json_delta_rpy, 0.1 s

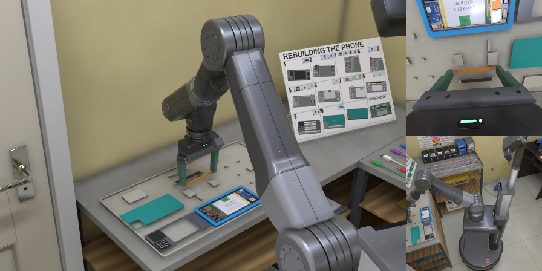R 648 33 44, 1 1 -100, -36 93 0, 103. Base. Camera -556 429 866, 83 -28 -48, -32 -95 1

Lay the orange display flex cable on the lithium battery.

{"arm": {"position": {"x": -21.6, "y": -10.8, "z": -0.9}, "grip": 0.91}}
